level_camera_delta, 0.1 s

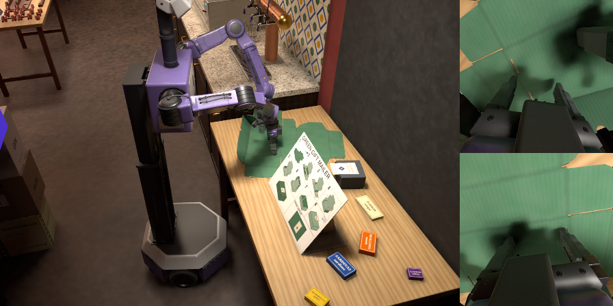R 194 1262 1630, 14 99 -1, -11 0 -99, 94. L 163 1239 1794, 4 100 0, -65 3 -76, 77. Base. Camera 1279, -2 62 78, 100 3 0

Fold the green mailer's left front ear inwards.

R499511500500499500501 L535496507495480498500 B500500500
